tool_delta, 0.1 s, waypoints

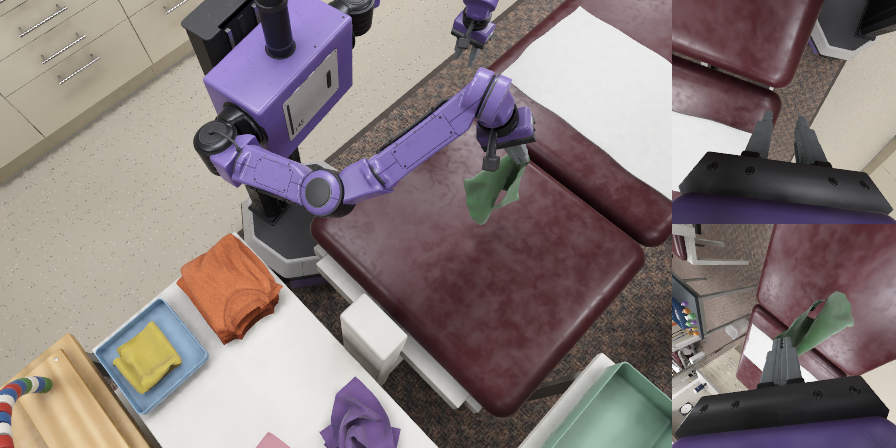R 334 869 520, 52 85 -4, -84 53 11, 2. L 313 1082 959, 0 100 -1, -80 0 60, 32. Base. Camera 2024, -3 92 40, 100 4 0

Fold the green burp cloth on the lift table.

R500500500499501501498 L501500500500500500499 B500500500
